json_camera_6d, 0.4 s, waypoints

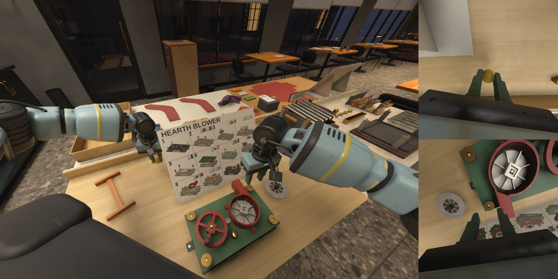R 160 140 497, 0 77 64, -95 20 -23, 37. L -247 96 660, 0 75 66, -98 12 -13, 23. Base. Camera 561, 0 -76 -65
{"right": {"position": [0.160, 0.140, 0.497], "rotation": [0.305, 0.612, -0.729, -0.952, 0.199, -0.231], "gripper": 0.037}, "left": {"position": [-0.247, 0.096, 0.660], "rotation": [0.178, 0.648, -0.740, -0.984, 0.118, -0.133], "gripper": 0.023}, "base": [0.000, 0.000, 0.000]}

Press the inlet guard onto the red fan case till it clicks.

{"right": {"position": [0.280, 0.164, 0.564], "rotation": [-0.053, 0.656, -0.753, -0.999, -0.036, 0.039], "gripper": 0.037}, "left": {"position": [-0.270, 0.156, 0.527], "rotation": [0.178, 0.642, -0.746, -0.984, 0.111, -0.140], "gripper": 0.000}, "base": [0.000, 0.000, 0.000]}
